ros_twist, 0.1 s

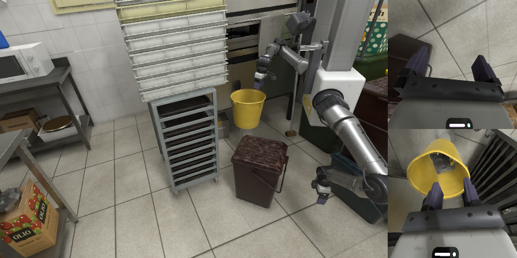R 367 -230 800, 14 -6 -99, 45 89 0, 45. L 4 323 383, 0 0 -100, 0 100 0, 94. Base. Camera 386 1176 1371, 28 -78 -55, -96 -28 -10

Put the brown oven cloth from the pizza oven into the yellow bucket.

finished: true
